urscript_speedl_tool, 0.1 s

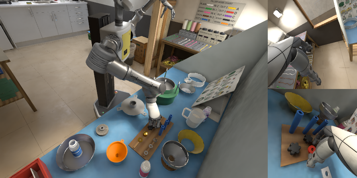R 168 670 466, 0 100 0, 23 0 -97, 21, tips 15 25 122, 18 77 124, 6 47 80, -11 43 71. L 376 267 1537, 0 100 0, -96 0 29, 104, tips 9 10 133, 25 -112 135, 7 -113 135, -11 -113 131. Base. Camera 1464, 4 65 76, 100 -7 0

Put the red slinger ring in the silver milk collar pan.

speedl(in_tool([0.000, 0.000, 0.000, 0.00, 0.00, 0.00]), a=5) # right
rq_move(221) # right
set_thumb([0.000, 0.000, 0.000]) # right
set_index([0.000, 0.000, 0.000]) # right
set_middle([0.000, 0.000, 0.000]) # right
set_ring([0.000, 0.000, 0.000]) # right
speedl(in_tool([0.000, 0.000, 0.000, 0.00, 0.00, 0.00]), a=5) # left
rq_move(0) # left
set_thumb([0.000, 0.000, 0.000]) # left
set_index([0.000, 0.000, 0.000]) # left
set_middle([0.000, 0.000, 0.000]) # left
set_ring([0.000, 0.000, 0.000]) # left
set_base([0.000, 0.000, 0.00])
